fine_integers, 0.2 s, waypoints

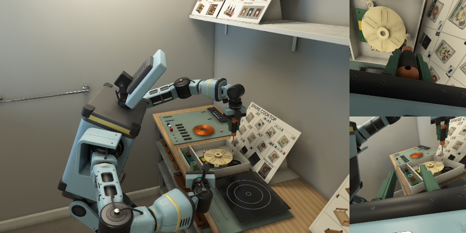R 442 -196 205, 1 100 -1, 100 -1 1, 50. L 647 151 196, 0 0 -100, 97 26 0, 33. Base. Camera 395 -1115 855, -5 91 -42, 100 3 -4
44208,-19619,20482,-12236,-12181,-12165,5027,64710,15096,19562,-19120,-24920,37,3261,0,0,0

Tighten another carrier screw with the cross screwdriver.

44195,-19603,20499,-12234,-12183,-12167,5027,64603,15063,19562,-15358,-27388,23,17,4,12,0
